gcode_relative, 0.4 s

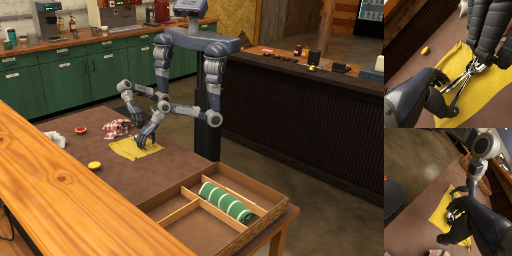R 396 -121 71, 14 0 -99, 0 100 0, 68, tips 15 5 125, 21 87 125, 4 88 125, -13 88 122, -28 86 109. L 450 35 18, 0 0 -100, -98 22 0, 69, tips 15 -5 124, 21 -88 126, 4 -89 125, -12 -89 122, -27 -91 108. Base. Camera 1514 1401 964, -65 -62 -44, -69 72 0

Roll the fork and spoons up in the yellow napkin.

T1 G91 G1 X-0.3 Y0.6 Z-0.6 A0.0 B0.0 C0.0 S51.9
T1 M100 (thumb) 0.6 7.9 0.2
T1 M100 (index) 0.0 -4.0 -0.5
T1 M100 (middle) 0.0 -2.4 -0.5
T1 M100 (ring) 0.0 -1.0 0.0
T1 M100 (little) 0.1 -1.8 0.1
T2 G91 G1 X0.1 Y-0.2 Z-2.1 A0.0 B0.1 C0.3 S68.6
